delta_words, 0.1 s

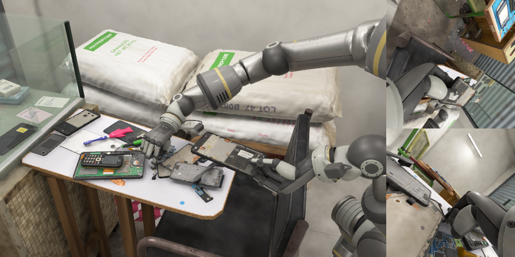R -110 635 730, -29 84 -45, -37 -53 -76, 0, tips 18 37 68, 14 42 105, 5 37 63, -8 34 55, -19 33 50. L 113 433 497, -87 -10 48, 17 -98 10, 0, tips 13 -33 104, 17 -47 106, 4 -45 105, -11 -40 102, -23 -41 92. Camera 644, 0 57 82, 100 0 0

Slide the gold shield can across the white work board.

R left 1 down 5 near 2 tipaway 0t500500500i500498500m500500500r500500500l500500500 L left 1t500480492i499514494m500503499r501504498l500499500
